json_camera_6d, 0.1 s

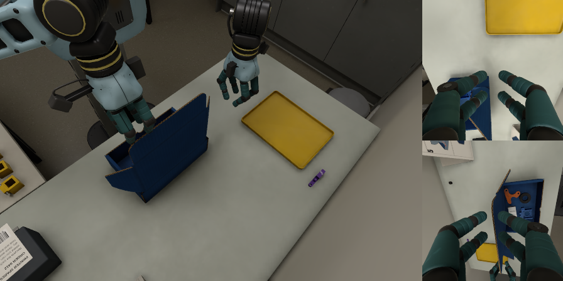R -141 -24 483, 10 63 77, -63 -56 54, 15, tips 19 -16 131, 19 16 131, -19 17 131, -19 -16 131. L 67 -121 705, -7 59 80, 70 61 -39, 16, tips 19 16 131, 19 -16 131, -19 -16 131, -19 16 131. Base. Camera 739, 6 -51 -86
{"right": {"position": [-0.141, -0.024, 0.483], "rotation": [-0.769, 0.539, -0.342, -0.631, -0.557, 0.540], "gripper": 0.015, "thumb": [0.019, -0.016, 0.131], "index": [0.019, 0.016, 0.131], "middle": [-0.019, 0.017, 0.131], "ring": [-0.019, -0.016, 0.131]}, "left": {"position": [0.067, -0.121, 0.705], "rotation": [0.716, -0.534, 0.450, 0.695, 0.606, -0.387], "gripper": 0.016, "thumb": [0.019, 0.016, 0.131], "index": [0.019, -0.016, 0.131], "middle": [-0.019, -0.016, 0.131], "ring": [-0.019, 0.016, 0.131]}, "base": [0.000, 0.000, 0.000]}

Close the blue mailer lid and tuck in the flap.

{"right": {"position": [-0.103, -0.047, 0.498], "rotation": [-0.690, 0.598, -0.407, -0.712, -0.464, 0.527], "gripper": 0.016, "thumb": [0.019, -0.016, 0.131], "index": [0.019, 0.016, 0.130], "middle": [-0.019, 0.017, 0.131], "ring": [-0.019, -0.017, 0.131]}, "left": {"position": [0.076, -0.099, 0.700], "rotation": [0.836, -0.410, 0.364, 0.545, 0.693, -0.472], "gripper": 0.016, "thumb": [0.019, 0.017, 0.131], "index": [0.019, -0.016, 0.131], "middle": [-0.019, -0.017, 0.131], "ring": [-0.019, 0.017, 0.131]}, "base": [0.000, 0.000, 0.000]}
